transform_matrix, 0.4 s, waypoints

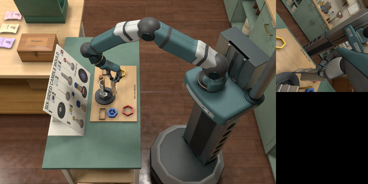R 405 -336 170, 10 21 -97, -89 46 0, 0, tips 14 40 125, 23 54 126, 7 55 125. Base. Camera 788 530 1418, -30 -48 -82, -86 51 2
matrix: -0.444 -0.890 0.103 0.405 -0.866 0.456 0.207 -0.336 -0.231 0.003 -0.973 0.170; gripper: 0.000; thumb: 0.014 0.040 0.125; index: 0.023 0.054 0.126; middle: 0.007 0.055 0.125
base: 0.000 0.000 0.000

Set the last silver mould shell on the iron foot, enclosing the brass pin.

matrix: -0.485 -0.869 0.096 0.404 -0.854 0.494 0.163 -0.338 -0.189 -0.003 -0.982 0.169; thumb: 0.015 0.046 0.123; index: 0.023 0.051 0.125; middle: 0.006 0.052 0.124
